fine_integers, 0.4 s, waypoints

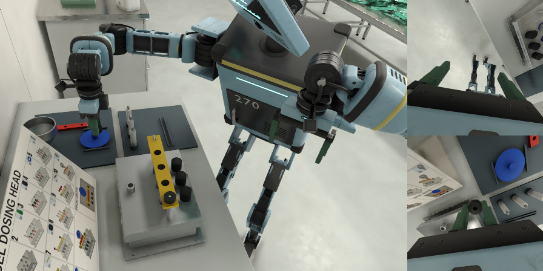R 488 -386 989, 2 1 -100, -81 -59 -2, 30. L 361 175 1122, -1 0 -100, 0 -100 0, 110. Base. Camera 964 227 1612, -67 -34 -65, -51 85 8
48814,-38636,98928,-27919,14133,-166,2999,36098,17548,112215,-31397,-19,140,11000,0,0,0

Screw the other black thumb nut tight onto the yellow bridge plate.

43245,-27528,102504,-29790,9619,17,2097,36127,17547,112207,-31400,-18,136,11000,-8,6,-1
